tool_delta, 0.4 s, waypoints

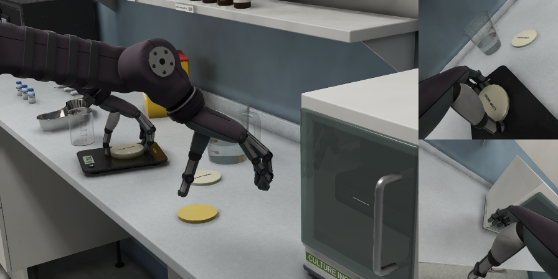R 0 447 1100, 0 100 0, 97 0 24, 114, tips 15 -24 137, 21 109 141, 4 109 141, -13 110 136, -28 111 118. L -244 590 1732, 1 100 0, -97 1 -24, 85, tips 15 8 140, 21 -91 141, 4 -91 140, -12 -86 136, -28 -88 121. Camera 622, -2 31 95, 100 5 0

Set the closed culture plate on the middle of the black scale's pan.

R500500500499500499500 L523487470500500500521t500509500i500488500m500488500r500483500l500487501
